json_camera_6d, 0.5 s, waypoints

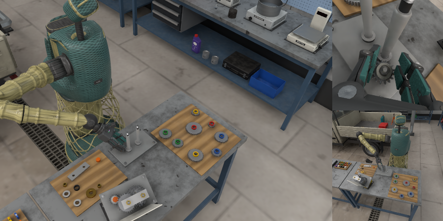R -253 190 1716, 67 57 47, -12 72 -68, 42. Base. Camera 1455, 5 -69 -72
{"arm": {"position": [-0.253, 0.190, 1.716], "rotation": [0.729, -0.403, -0.554, -0.124, 0.718, -0.685], "gripper": 0.042}, "base": [0.000, 0.000, 0.000]}

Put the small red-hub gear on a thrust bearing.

{"arm": {"position": [-0.263, 0.182, 1.714], "rotation": [0.733, -0.403, -0.548, -0.123, 0.714, -0.689], "gripper": 0.045}, "base": [0.000, 0.000, 0.000]}
